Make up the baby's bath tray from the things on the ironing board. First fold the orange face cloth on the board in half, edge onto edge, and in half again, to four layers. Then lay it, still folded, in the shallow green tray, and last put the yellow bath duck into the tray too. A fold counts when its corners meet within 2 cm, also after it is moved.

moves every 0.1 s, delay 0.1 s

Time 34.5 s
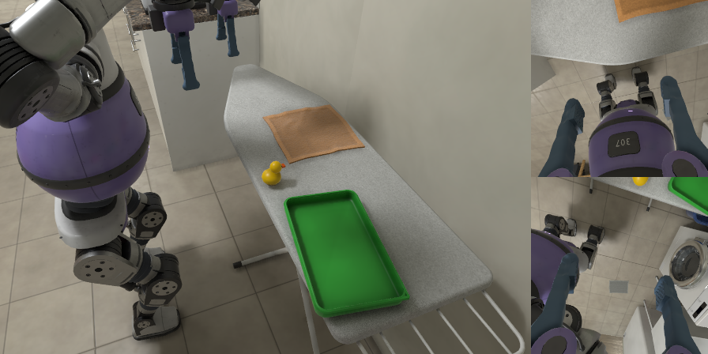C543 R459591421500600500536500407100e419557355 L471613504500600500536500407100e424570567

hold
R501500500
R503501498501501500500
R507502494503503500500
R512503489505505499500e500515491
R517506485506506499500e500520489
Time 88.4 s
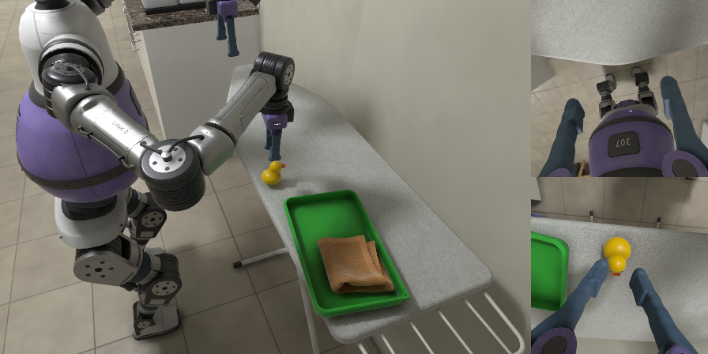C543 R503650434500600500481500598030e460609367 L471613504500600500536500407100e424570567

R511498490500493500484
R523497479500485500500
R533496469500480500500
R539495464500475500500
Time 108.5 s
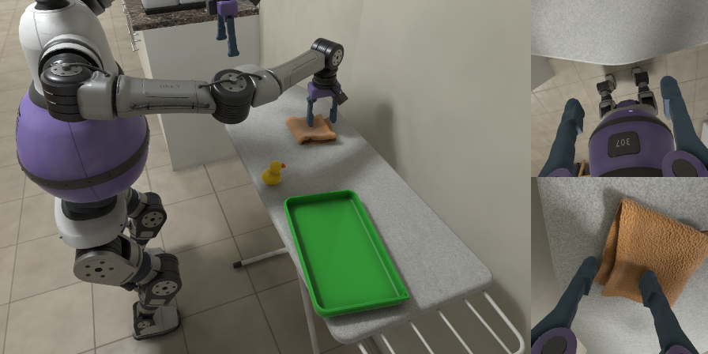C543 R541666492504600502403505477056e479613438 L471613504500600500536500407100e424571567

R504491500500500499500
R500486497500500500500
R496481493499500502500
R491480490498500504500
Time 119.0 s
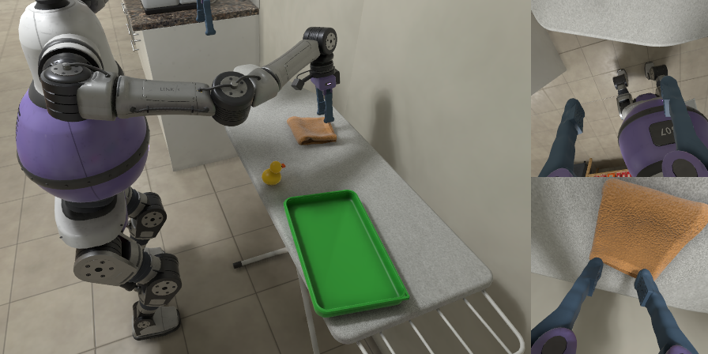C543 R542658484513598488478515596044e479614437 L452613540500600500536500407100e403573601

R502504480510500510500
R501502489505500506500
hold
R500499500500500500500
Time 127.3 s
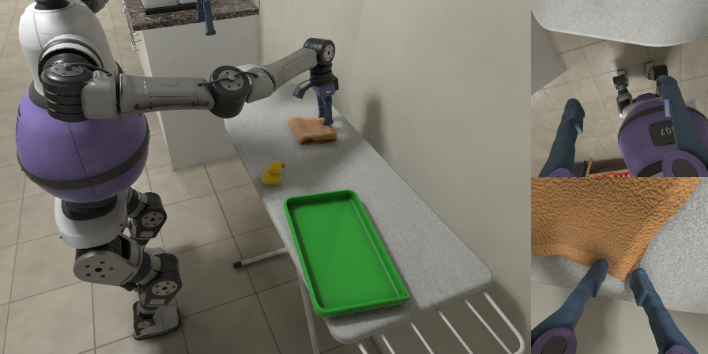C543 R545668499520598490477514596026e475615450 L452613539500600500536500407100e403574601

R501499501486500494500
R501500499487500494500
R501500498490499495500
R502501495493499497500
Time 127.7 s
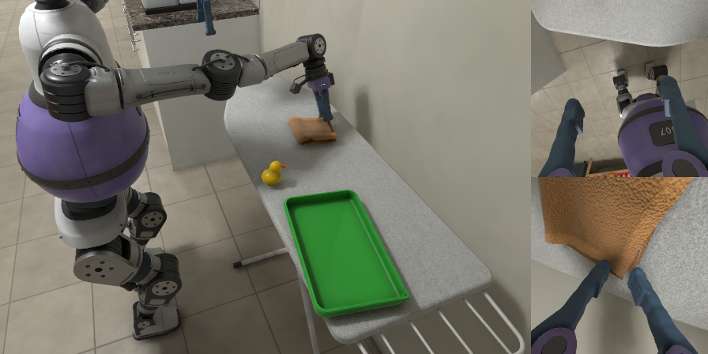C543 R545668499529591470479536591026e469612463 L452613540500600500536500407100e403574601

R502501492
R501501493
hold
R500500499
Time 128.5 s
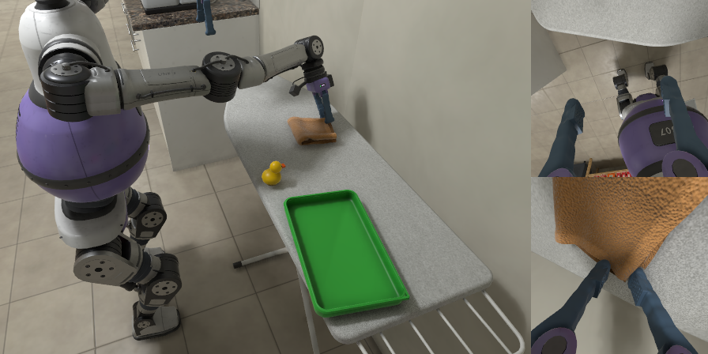C543 R546668497531588465479542588026e470613462 L452613540500600500536500407100e403574601

R501504497500499498490
hold
R500500500500500500492
R500500500500501500492
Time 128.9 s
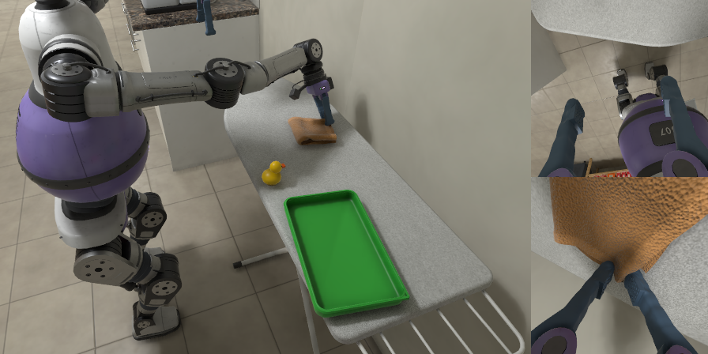C543 R547669495534588466479543588016e472615458 L452613539500600500536500407100e403574601

R500500500500500500492
R500500500500500500493
hold
hold
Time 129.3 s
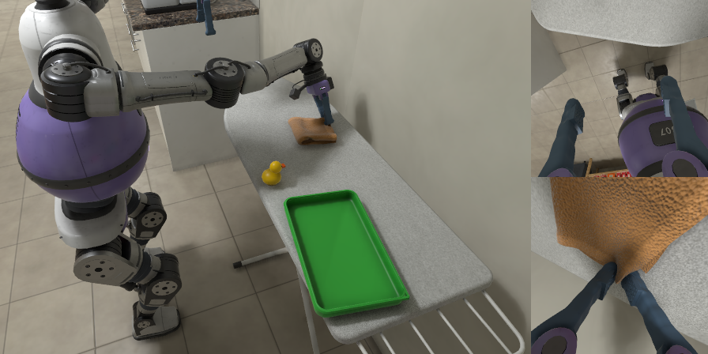C543 R547669495533588465480543588007e472615458 L452613540500600500536500407100e403574601

hold
R500498501
R499495502500499500500
R499494502
R499494501501499500500
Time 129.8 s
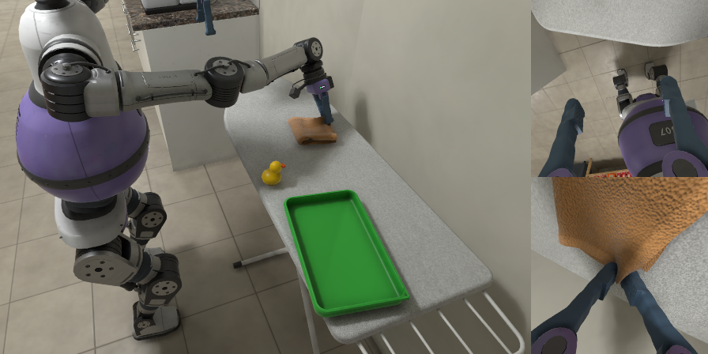C543 R546668496534588465479543588007e472615458 L452613540500600500536500407100e403574601

R498496502501498500500
R497497503500496499500
R495498504500495500500
R495499502500496500500
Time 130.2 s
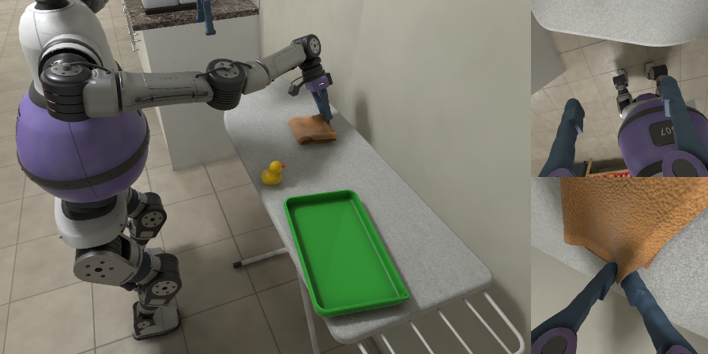C543 R545666497536588467477542588007e473615454 L452613540500600500536500407100e403574601

R497500501
R499500500500499500500
hold
hold
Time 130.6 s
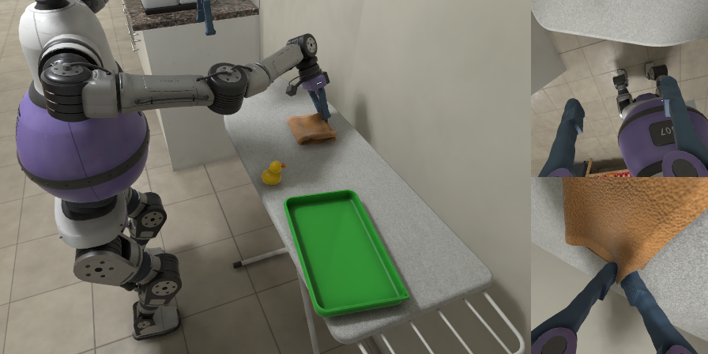C543 R544666497537587469473542587007e474616451 L452613540500600500536500407100e403574601

R500503501500500501500
R500505501
hold
R500501500
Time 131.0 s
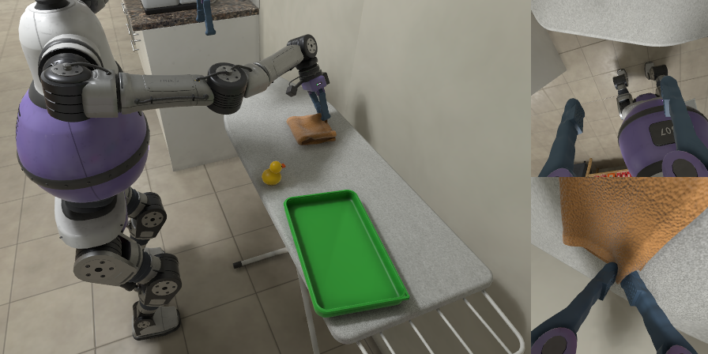C543 R544667498536588469473542587007e474616452 L452613540500600500536500407100e403574601

hold
hold
R500500500500500500540
R500500500500500500540
R500500500500500500540
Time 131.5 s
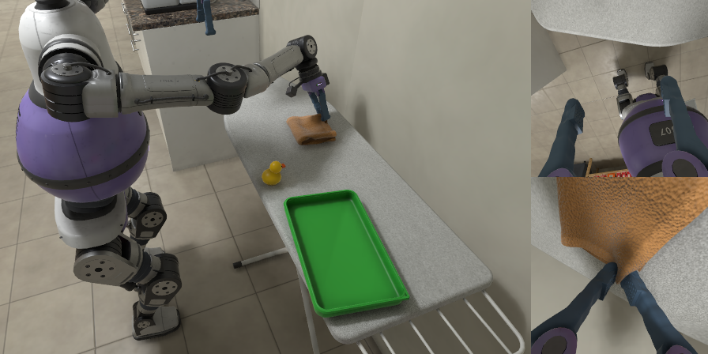C543 R544667498536588469473542587007e474616452 L452613540500600500536500407100e403574601

R500500500500500500536
hold
hold
R500499501
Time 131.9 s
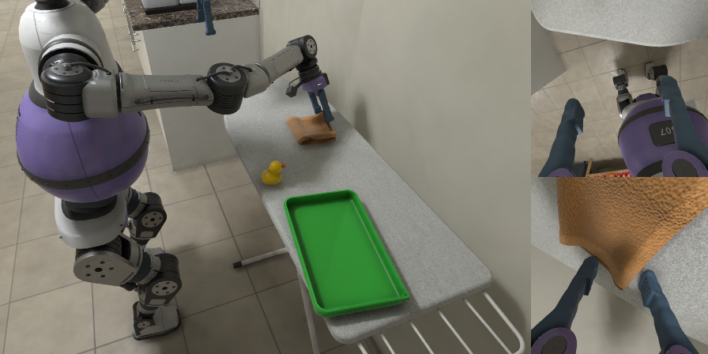C543 R544667498536588469473542587056e474616453 L452613540500600500536500407100e403574601

R499496503
R498493505500500499500
R498491506500501498500
R498488506501502498500
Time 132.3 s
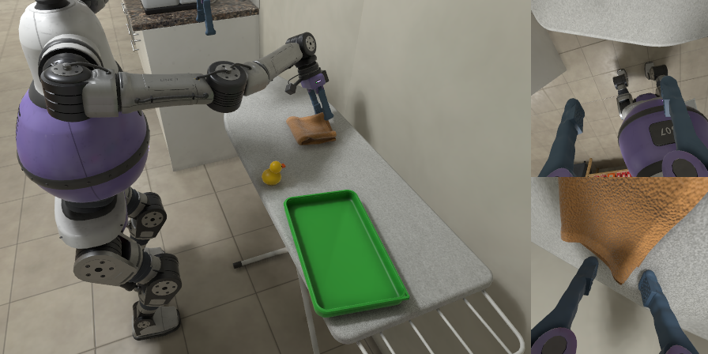C543 R543665499537587469473542587056e474615453 L452613540500600500536500407100e403574601

R497484505501502498500
R495481504502502498500
R493480502502502498500
R494485501501502499500
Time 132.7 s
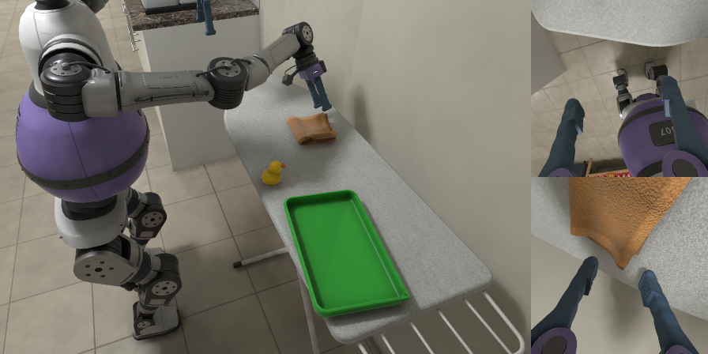C543 R542658501539587470478541588056e474613453 L452613540500600500536500407100e403574601

hold
R499499500
hold
R500500500
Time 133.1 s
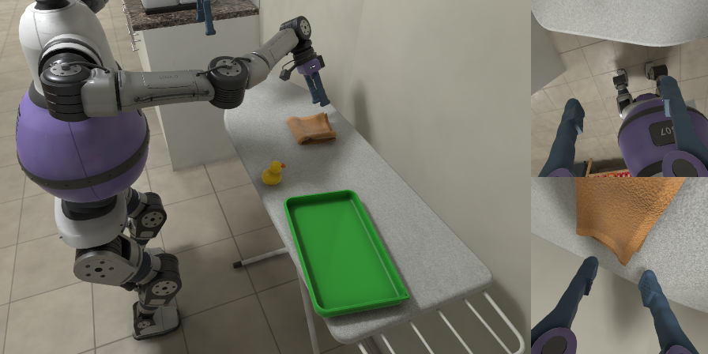C543 R540655501539587469479541589056e475611451 L452613540500600500536500407100e403574601

R497500497499493502488
R491500492498480505500
R487501486498471508500
R486501485497468509500e508508457
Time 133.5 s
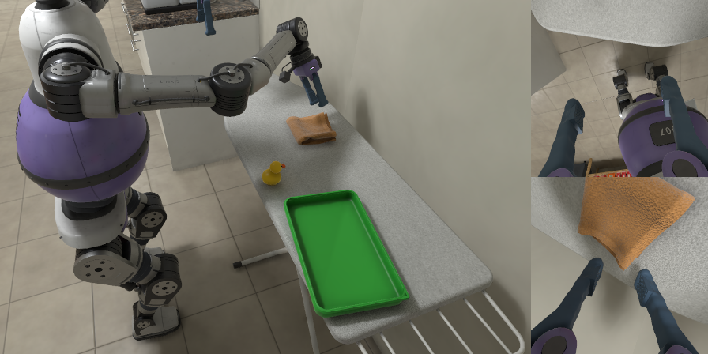C543 R538655499540588476460541582044e477612445 L452613540500600500536500407100e403574601

R485500486497468509500e505507462
R485500486497468510500
R485501485497469510500
R485501486497469509500
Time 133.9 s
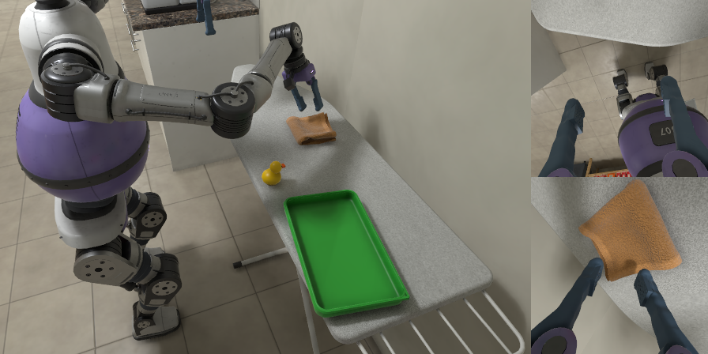C543 R531655492536593490421536550044e480615427 L452613540500600500536500407100e403574601

R485500486497468509500
R485500486497468509500
R485500486497469509500
R485500486496470509500
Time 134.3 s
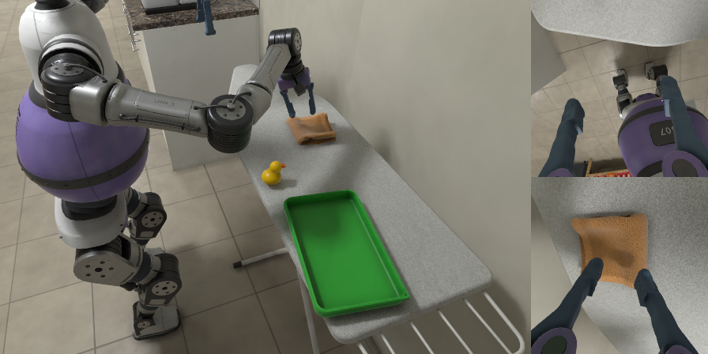C543 R524655486525597501403525505044e479615414 L452613540500600500536500407100e403574601

R489500489497477507500
R495500495499489503500
R499500499
hold
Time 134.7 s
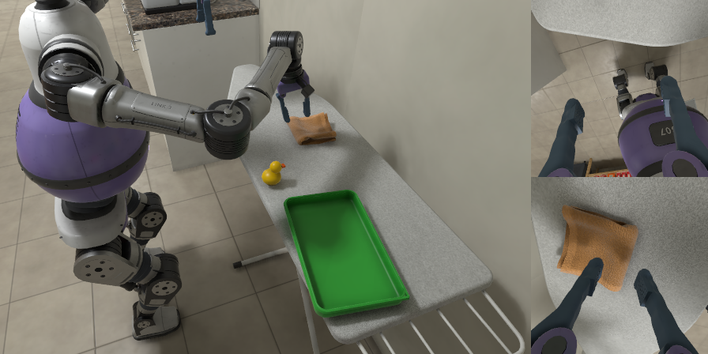C543 R521655482517598504404518477044e479614408 L452613540500600500536500407100e403574601

hold
R501508501
R502517502
R503523502500500501500
R503525502
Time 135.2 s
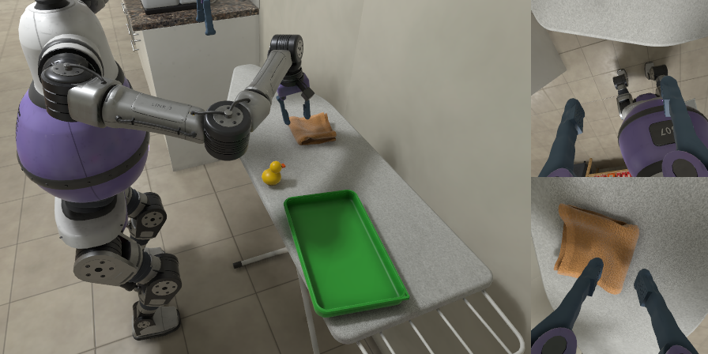C543 R521659483517598504404518478044e479616408 L452613540500600500536500407100e403574601

R502523502
R501520501
R500515500
R500509500
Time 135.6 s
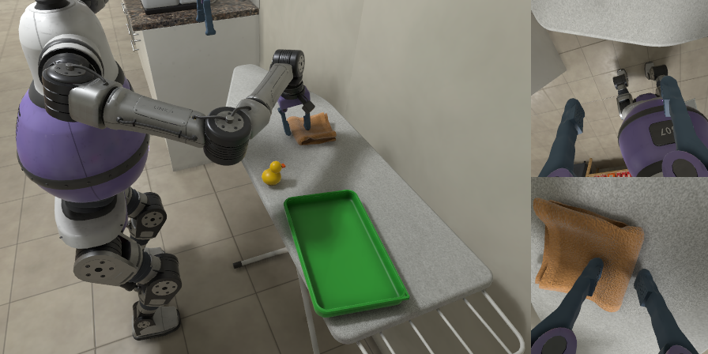C543 R522669484516599504404517478044e478620410 L452613540500600500536500407100e403574601

R500504500
hold
hold
R505503501499500501460
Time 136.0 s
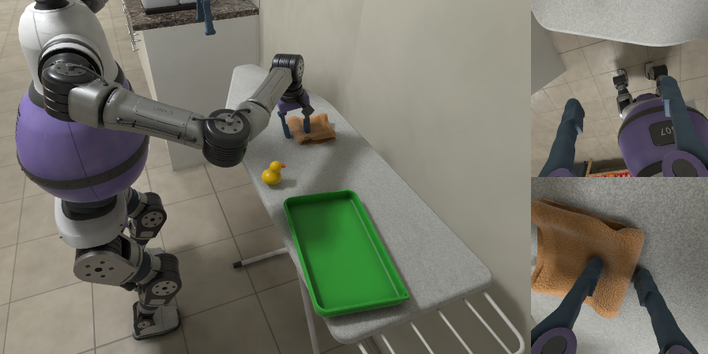C543 R522671484517598504404518478043e478621409 L452613540500600500536500407100e403574601

R514502503499500501460
R515501503500500500460
R507502501500500500490
R501502500500500501495
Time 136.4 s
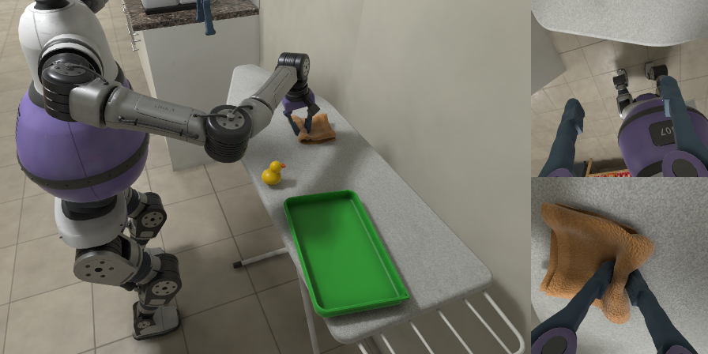C543 R526670485517598504404517478010e478620412 L452613540500600500536500407100e403574601

R501502500500500501495
R501502500500500500495
hold
hold
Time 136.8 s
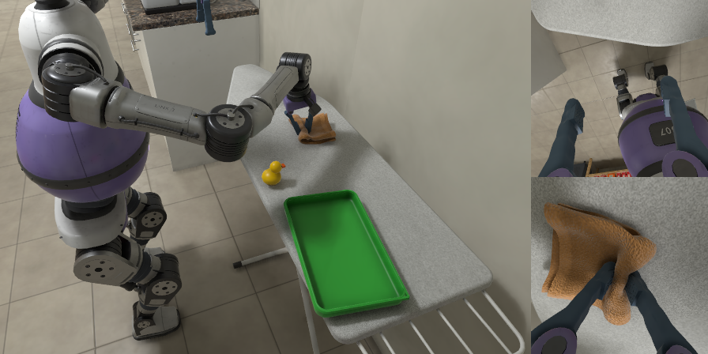C543 R527670485517599504404517478010e478620413 L452613540500600500536500407100e403574601

hold
hold
R503489500500500499500
R506477501500500498500
R509466502500500497500
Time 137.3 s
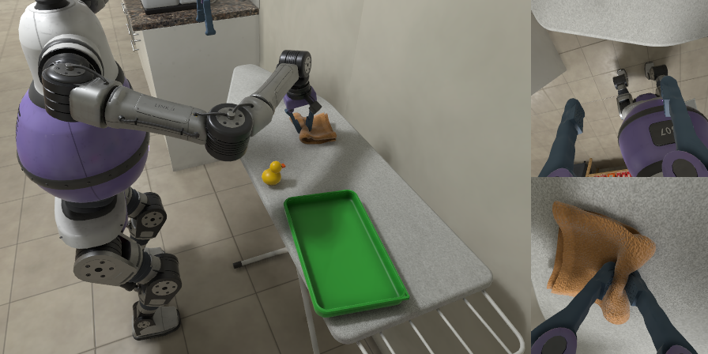C543 R527667485518598504404518478010e479619413 L452613540500600500536500407100e403574601

R509460502501500497500
R508457498501500496500
R508457492501500494500
R506460485501500493500
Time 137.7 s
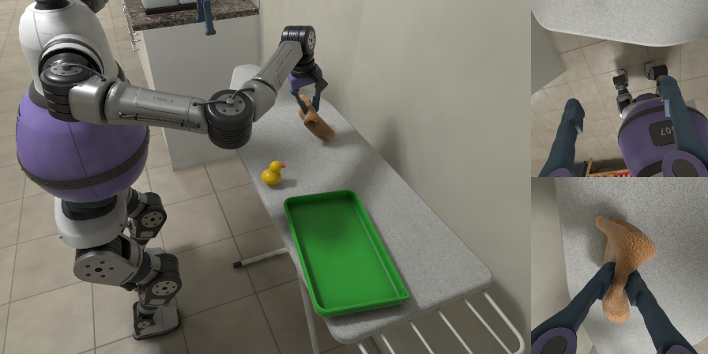C543 R531650484523597505405524478010e480612413 L452613540500600500536500407100e403574601

R504464481501500494500
R502472483501500495500
R501480487501500496500
R501490493
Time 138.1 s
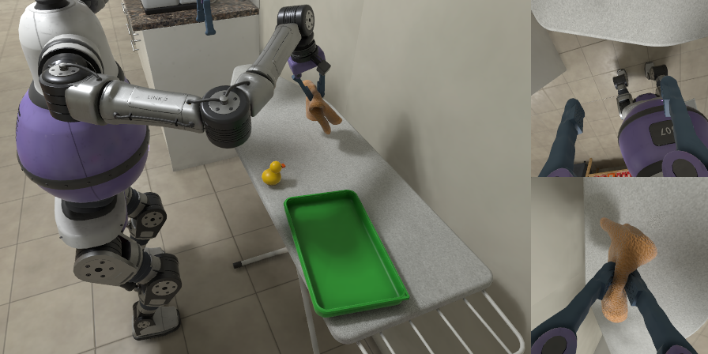C543 R533635477532595507408532479010e479605406 L452613540500600500536500407100e403574601

R500497498500500499500
R500500500
hold
hold
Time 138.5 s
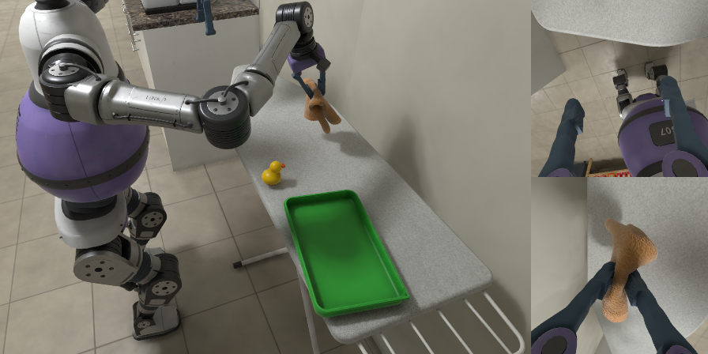C543 R533634476533594507408533479010e479604404 L452613540500600500536500407100e403574601

R500500500
hold
hold
hold
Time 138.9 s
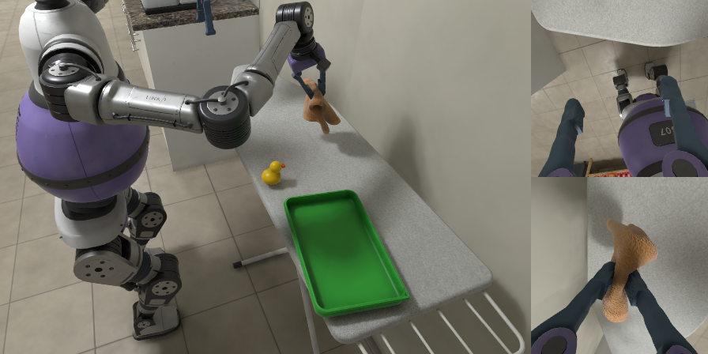C543 R533634476533594507408533479010e479604404 L452613540500600500536500407100e403574601

hold
hold
hold
hold
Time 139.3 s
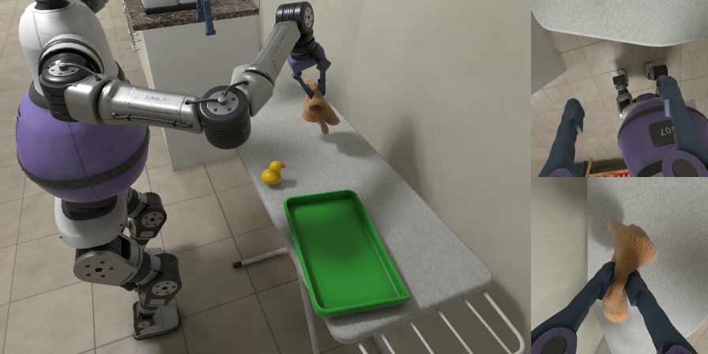C543 R533634476533594507408533479010e479604404 L452613540500600500536500407100e403574601

hold
hold
hold
hold
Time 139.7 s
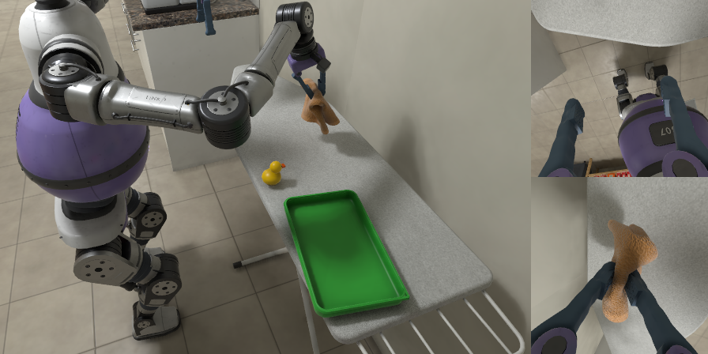C543 R533634476533594507408533479010e479604404 L452613540500600500536500407100e403574601

hold
hold
hold
hold
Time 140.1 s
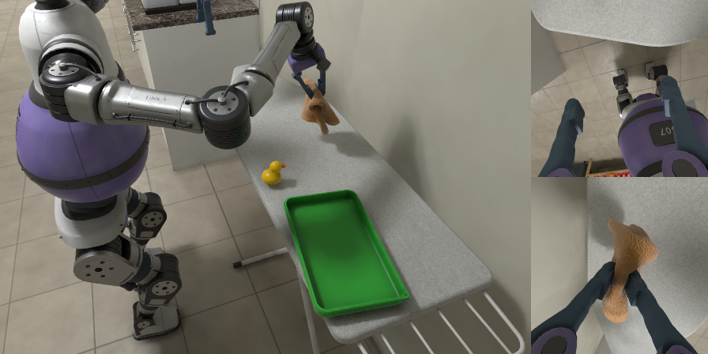C543 R533634476533594507408533479010e479604404 L452613540500600500536500407100e403574601

hold
hold
hold
hold
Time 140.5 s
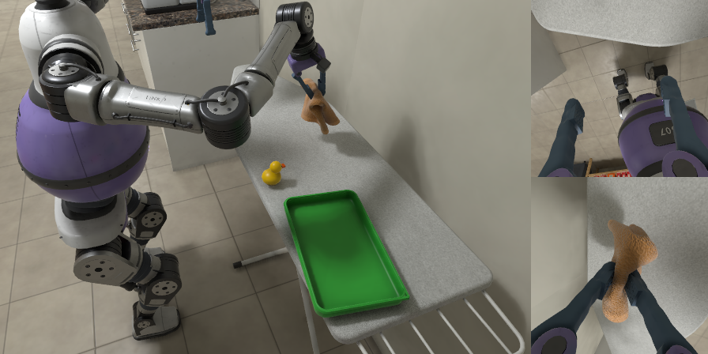C543 R533634476533594507408533479010e479604404 L452613540500600500536500407100e403574601

hold
hold
hold
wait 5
R505500488501500498500
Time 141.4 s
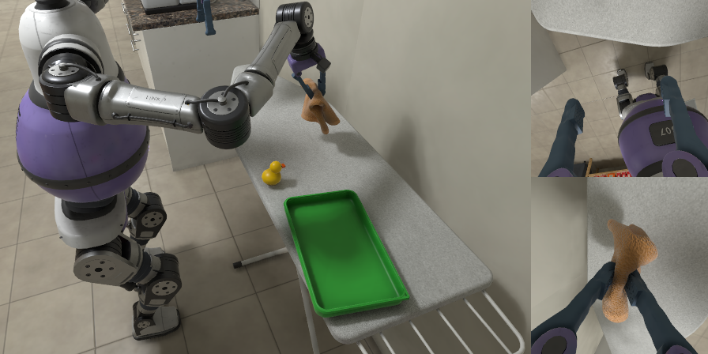C543 R533634476533594507408533479010e479604404 L452613540500600500536500407100e403574601

R511500474501500496500
R516500463501500496500
R519499457501500495500
R520499454501501495500
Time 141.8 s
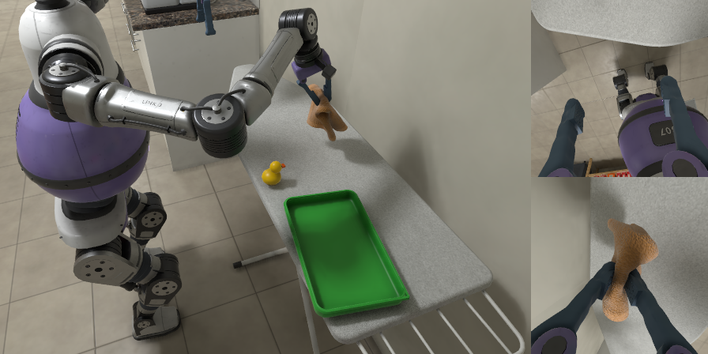C543 R537634466536593508410537479010e477605396 L452613539500600500536500407100e403574601

R520500453501501495500
R520500452501501494500
R521499452501501494500
R521499452501501494500
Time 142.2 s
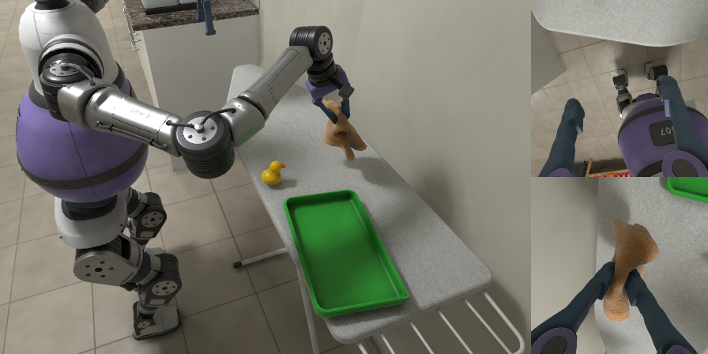C543 R546634445543590509412544481010e471606383 L452613540500600500536500407100e403574601

R520500452501501494500
R520501452501501494500
R521501453501501494500
R521502453501501494500
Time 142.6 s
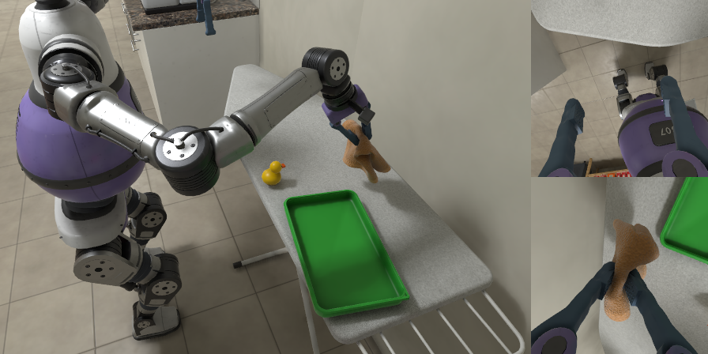C543 R555634424550586510416551483009e465606373 L452613540500600500536500407100e403574601

R520502453501501494500
R520503452501501495500
R521503452501501495500
R521503453501501494500
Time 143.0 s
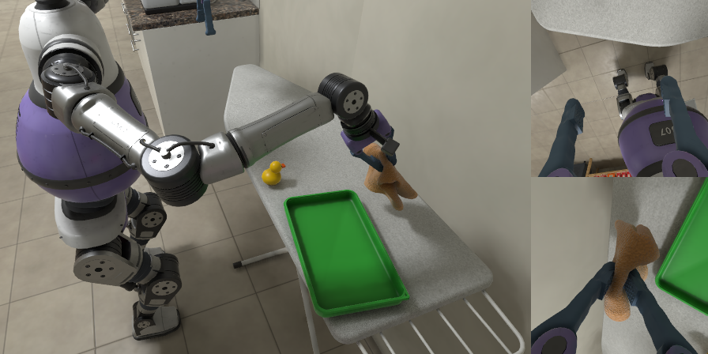C543 R565635403557582511420558485009e461607368 L452613540500600500536500407100e403574601

R520503453501501494500
R519502454501501494500
R518503458501501494500
R515505467501501495500
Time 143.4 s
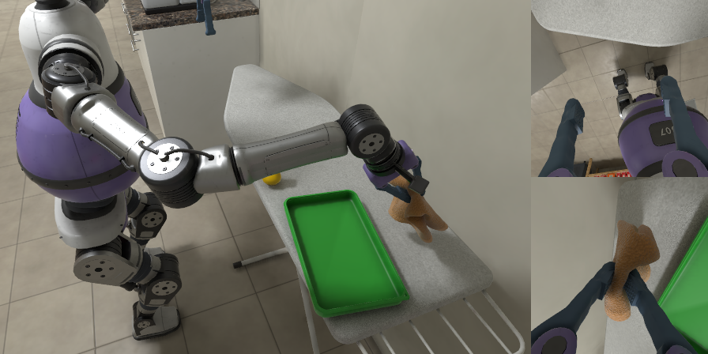C543 R574636382563577512424564486009e460608368 L452613540500600500536500407100e403574601

R512509477
R508513489500500498500
R505515497
R502510500
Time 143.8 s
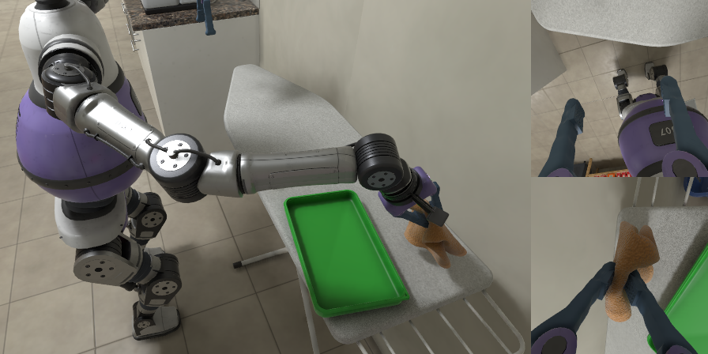C543 R579640371566574512427567487009e463609371 L452613540500600500536500407100e403574601

hold
R500500501
hold
hold
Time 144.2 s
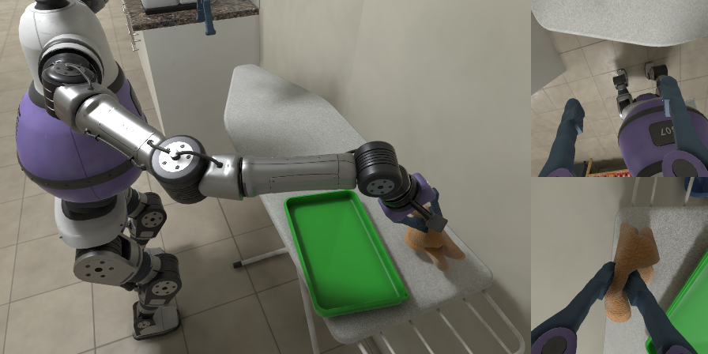C543 R580643371566574512427567487009e464610372 L452613540500600500536500407100e403574601

hold
hold
hold
hold
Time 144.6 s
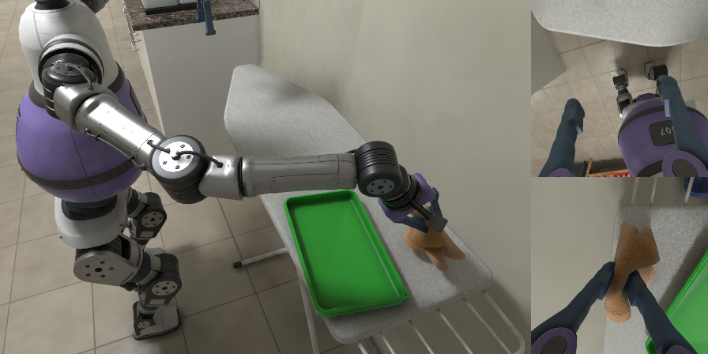C543 R580643371566574512427567487009e464610372 L452613540500600500536500407100e403574601

hold
R490505498
R479509496499501500500
R472508494
R470505495
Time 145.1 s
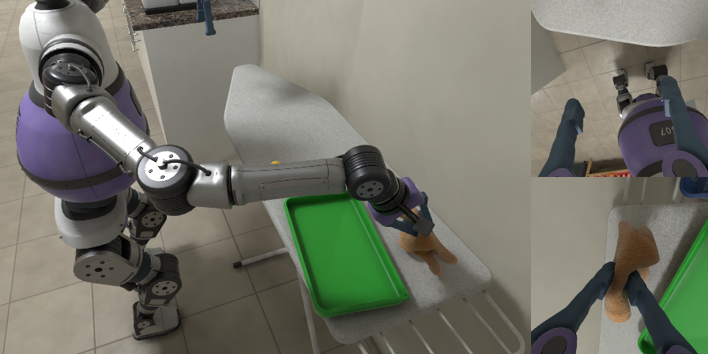C543 R574645370566574510427567487009e459611366 L452613539500600500536500407100e403574601

R470506496501499502500
R470509495500499504500
R471512495500500505500
R472514495499500506500
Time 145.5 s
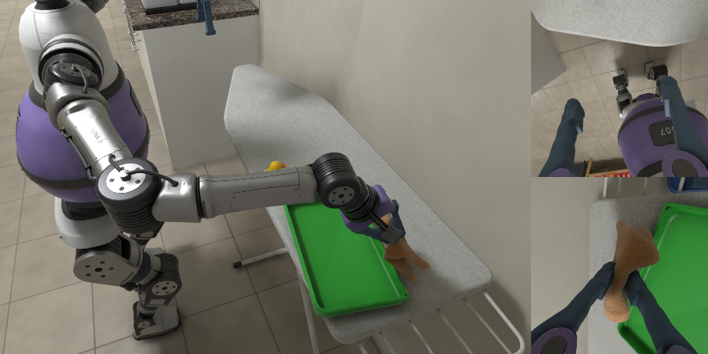C543 R560649368563577511424564487009e447609355 L452613540500600500536500407100e403574601

R473517495499500508500
R474519496499500509500
R475519496499500510500
R474519495498500512500
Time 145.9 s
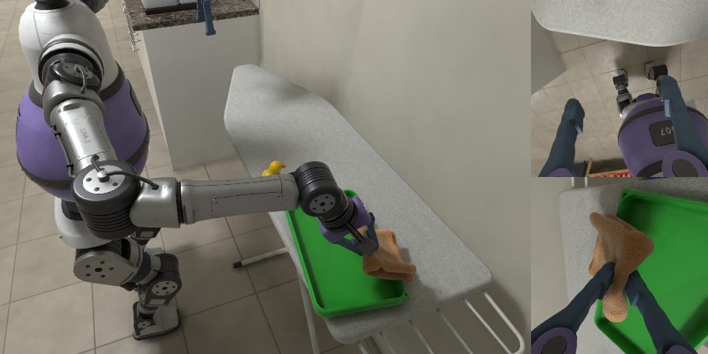C543 R548656366554584509418555486009e440606351 L452613540500600500536500407100e403574601

R474520495498500513500
R475520496498500513500
R477518496498500512500
R481515497498500510500
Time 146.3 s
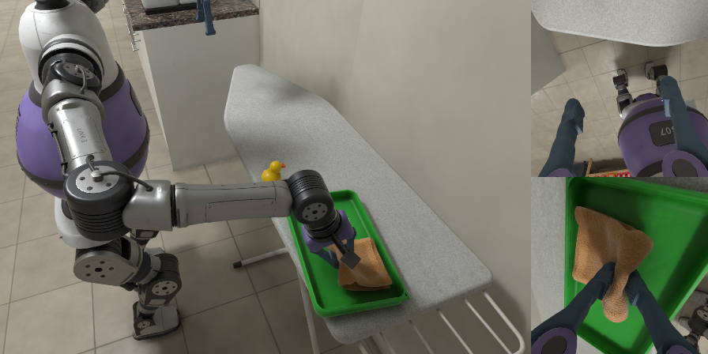C543 R537665364538592507409538484009e437605349 L452613540500600500536500407100e403574601

R489509498499500506500
R496503500500500503500
R500501500
hold
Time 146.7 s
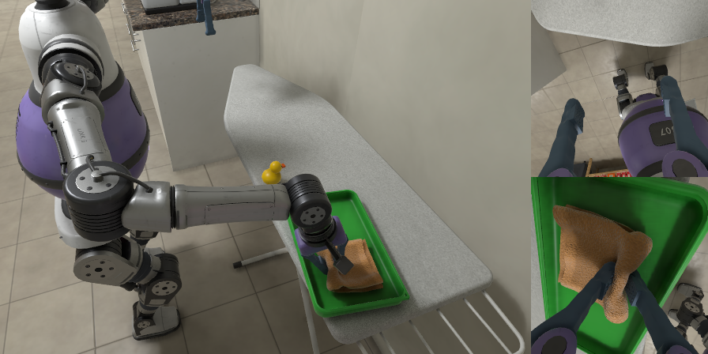C543 R533668363531595506406531484009e437605349 L452613540500600500536500407100e403574601

hold
R498497499499500502535
R496495499
R496494499499500503500
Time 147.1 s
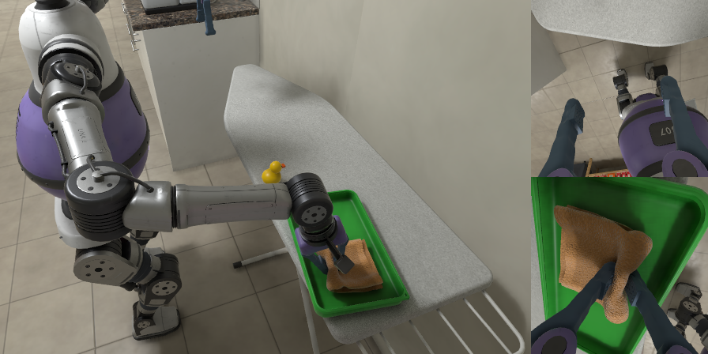C543 R532667363530595505406530484009e437605349 L452613540500600500536500407100e403574601

R496492499499499503500
R497487500500499503500
R498481500500500503500
R503476507499500504500
